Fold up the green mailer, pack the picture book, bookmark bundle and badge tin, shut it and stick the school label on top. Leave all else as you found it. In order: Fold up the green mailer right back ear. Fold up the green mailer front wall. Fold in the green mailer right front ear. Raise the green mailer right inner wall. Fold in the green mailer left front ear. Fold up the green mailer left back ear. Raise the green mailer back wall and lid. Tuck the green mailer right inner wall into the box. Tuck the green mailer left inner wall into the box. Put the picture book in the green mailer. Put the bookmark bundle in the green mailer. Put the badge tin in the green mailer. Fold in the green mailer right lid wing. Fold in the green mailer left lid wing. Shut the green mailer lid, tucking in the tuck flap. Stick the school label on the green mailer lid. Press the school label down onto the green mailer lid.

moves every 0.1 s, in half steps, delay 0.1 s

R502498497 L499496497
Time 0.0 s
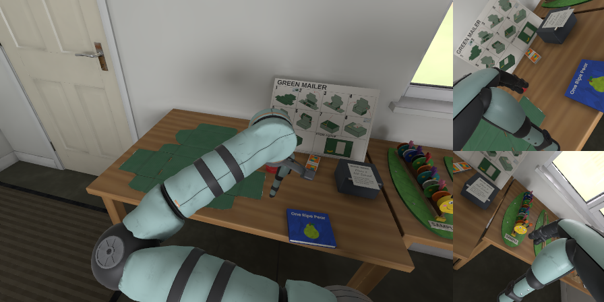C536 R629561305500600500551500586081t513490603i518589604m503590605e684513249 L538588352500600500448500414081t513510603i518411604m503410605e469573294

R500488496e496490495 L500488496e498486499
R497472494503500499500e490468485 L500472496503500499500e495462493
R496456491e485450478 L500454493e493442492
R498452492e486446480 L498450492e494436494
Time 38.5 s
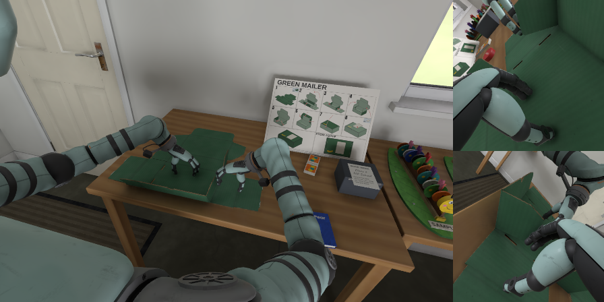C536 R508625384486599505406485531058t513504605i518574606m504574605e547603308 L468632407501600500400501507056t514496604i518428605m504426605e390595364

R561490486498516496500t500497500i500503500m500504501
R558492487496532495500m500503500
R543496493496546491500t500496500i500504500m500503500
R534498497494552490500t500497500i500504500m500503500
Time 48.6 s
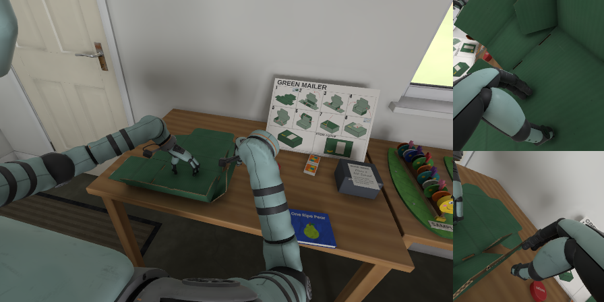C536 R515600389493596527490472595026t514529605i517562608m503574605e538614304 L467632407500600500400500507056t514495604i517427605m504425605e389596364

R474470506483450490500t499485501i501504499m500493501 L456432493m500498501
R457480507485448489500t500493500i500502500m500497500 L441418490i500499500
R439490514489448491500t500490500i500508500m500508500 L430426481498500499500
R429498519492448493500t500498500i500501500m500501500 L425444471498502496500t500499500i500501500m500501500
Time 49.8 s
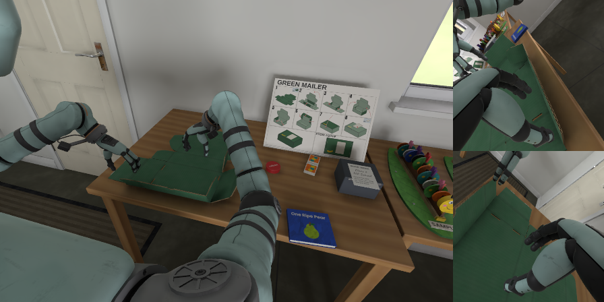C536 R478603399500600499410500544058t512504605i518574606m503574605e522594331 L422611384508600500401508511060t513497604i517425605m504424605e339591349

R469588505502500501500 L450496462497504498500
R487588502 L483498486
R497558501
hold
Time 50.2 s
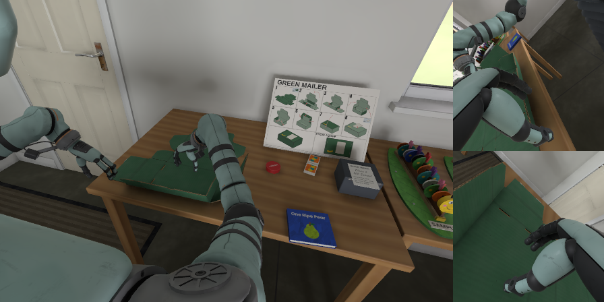C536 R471624401500600500410500543058t513504605i518575606m503575605e514603328 L410611375511599499401511513059t513496604i517425605m504425605e329590339

hold
hold
hold
hold
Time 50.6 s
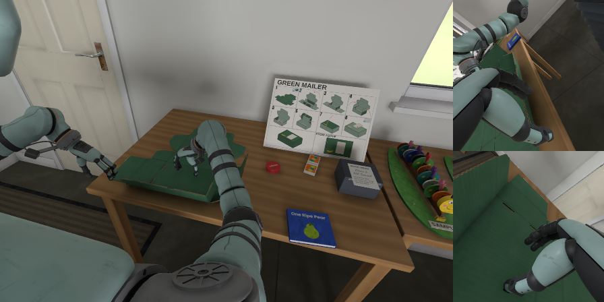C536 R470625401500600500410500543058t513504605i518575606m503575605e514603328 L410611375510599498401511513058t513496604i517425605m504425605e329589339

R504498498 L503498499
R506496494
hold
L502498497
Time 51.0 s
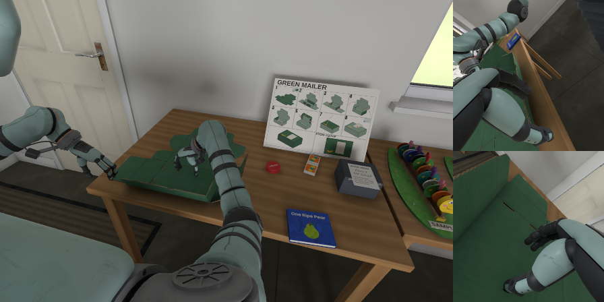C536 R471625401500600500410500543058t513504605i518575606m503575605e515604327 L410611376510599498401510513058t513496604i517425605m504425605e329589339

hold
R501496498
R501500498 L501504498
R501522498 L500534500
R501544498 L499562502
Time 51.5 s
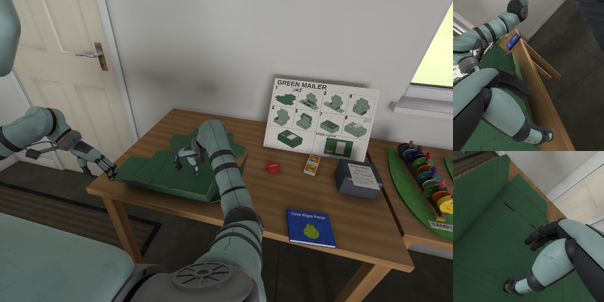C536 R471625401500600500410500543058t513504605i518575606m503575605e515604327 L411611376510599498401510513058t513496604i517425605m504425605e329590339

R501540498e501508494 L500566509
R502528497e506502497 L502552520501500498500
R502518497e507498500 L504532532
R502522497t500501500e505500499 L506516538501500498500
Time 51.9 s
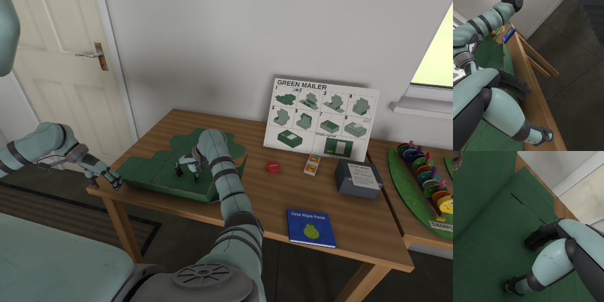C536 R471632401499600500410499543058t512504605i518575606m503574605e515605326 L410625378511599498402511514058t513496604i517425605m504425605e332598336

R504522498t501509500i500495500m501497500 L506506533
Rt502517499i500490500m501495500 L507502527
Rt502518499 L512500535501500498500
Rt501515500i500491500m501496500 L517498547500500496500
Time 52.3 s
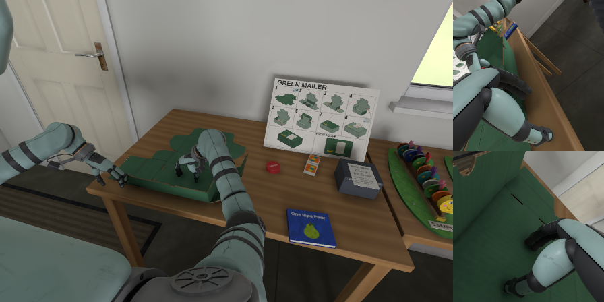C536 R471632401500600501410499543058t512503604i518574606m503573605e516604326 L411628385512599498402512514058t513496604i517425605m504425605e336600339

Rt501510500i500494500m500499500 L525498553499500495500
Rt501505500i500496500m500501500 L535500552500500493500
Rt501502500i500497500m500502500 L544500548500500491500
Rt501500500i500498500m500503500 L549500539500502493500m499501499
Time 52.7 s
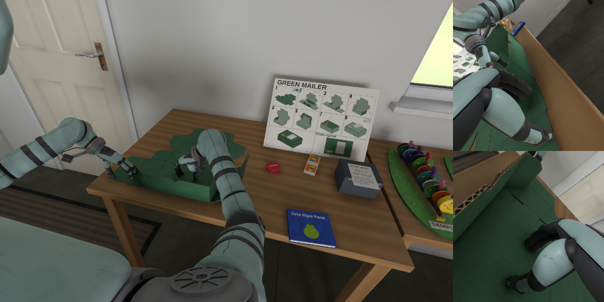C536 R471632401500600500410500543051t512508604i518573605m504570605e516604326 L417628396517599497403517515058t513496604i517425605m504425605e344601347

Rt501499500i500499500 L553498528499502495500
L556498518500500496500
Rt500498501 L555500508m499499500e545510514
Ri500500501m500502501 L551500499502500504500e540508511
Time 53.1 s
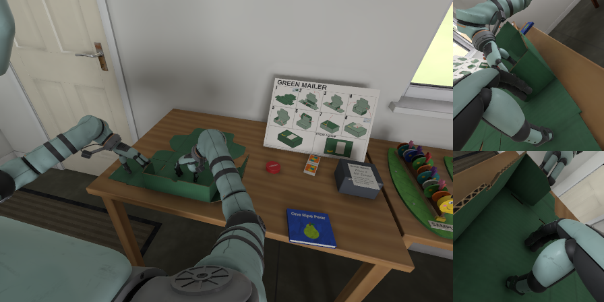C536 R471632401500600500410499543052t512508604i518573605m504572604e516604326 L429629403522597496404522516057t513496604i517425605m503427605e358602353

L550502489502500508500
Ri500501500 L548504481502500513500m500499500
Rt500497500 L540506474503502515500m501499500
L532506468503500518500
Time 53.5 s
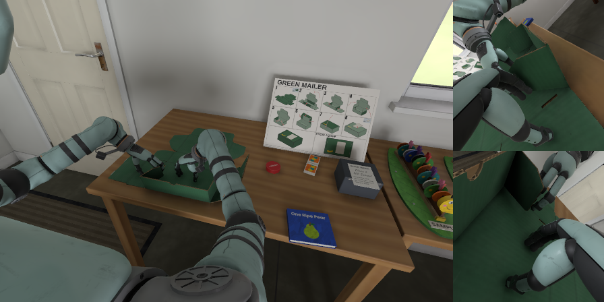C536 R471632401500600500410500543052t512508605i518573606m504572605e516604326 L438630401516599497403517516058t513496604i517426605m503426605e362603355

L525506461503500518500
L520504461503500515500
L512500475501500510500i501499500
L503498495
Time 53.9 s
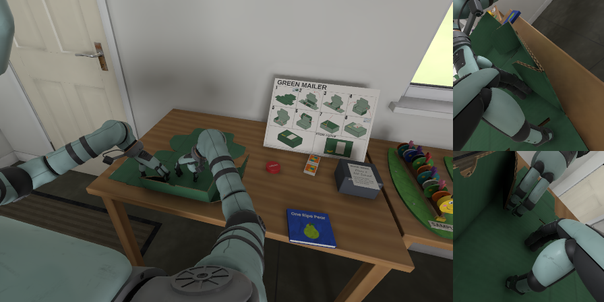C536 R471632401500600500410500543052t512508604i518573605m504572605e516604326 L444631393503600500401503517058t513496604i517426605m503425605e364602356

L492496523499500495500
L480494546497500489500
L465490549497500485500
L454484540497500485500
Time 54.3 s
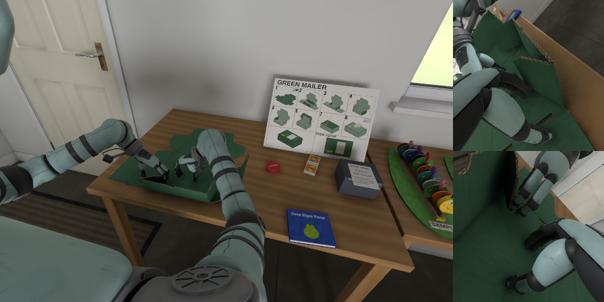C536 R471632401500600500410500543052t512508604i518573605m504573605e516604326 L441630398507600499402508517058t513496604i518425605m503425605e363601357

L455482523499500490500
L460480509
L462482501
L465484501
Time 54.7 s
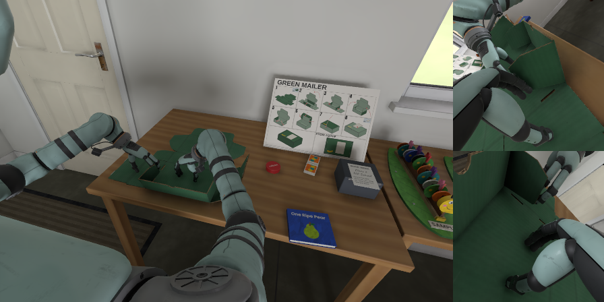C536 R471632401500600500410500543052t512508604i518573605m504572605e516604326 L432627403514599498402514516058t513496604i518425605m503425605e358600356

L481490501i499500500
L496496500
L502498501
hold
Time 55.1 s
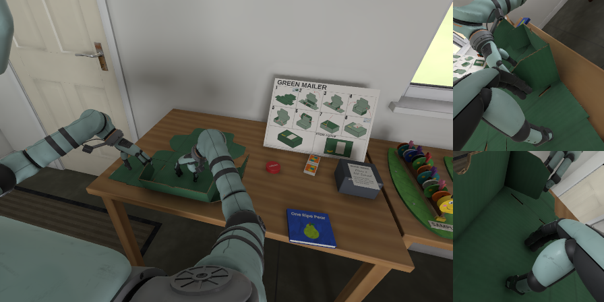C536 R471632401500600500410500543052t512508604i518573605m504572605e516604326 L427625402514599498402514516058t513496604i517425605m503425605e355598355

hold
L502498501500498500500
L487494515500496500500
L463488541499494502500
L461488552500482504500
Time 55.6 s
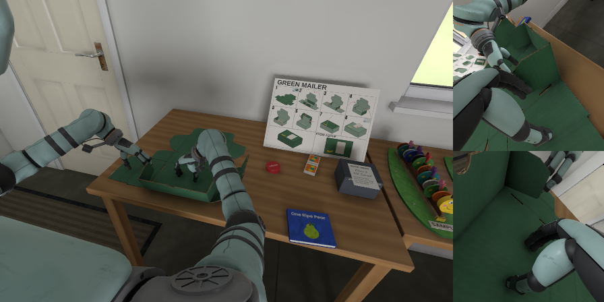C536 R471632401500600500410500543052t512508604i518573605m504572605e516604326 L426625404514599498402514515058t513496604i517425605m503425605e354598355

L482494543500462509500
L500500532499450513500
L507502527499446513500e498502499
L507502527499444513500
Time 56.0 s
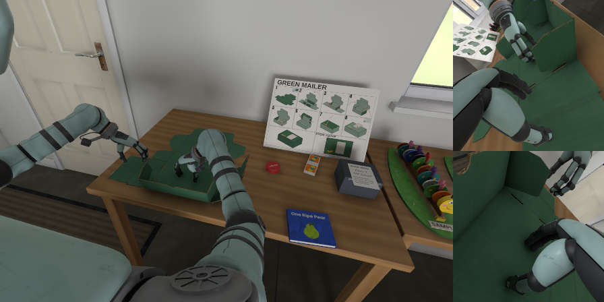C536 R471632401500600500410500543052t512508604i518573605m504572605e516604326 L421623413508600500401508490058t513496604i517425605m503425605e353594356

L507502527499444513500
L507500527500446512500
L509500528500446512500
L509502528498444512500
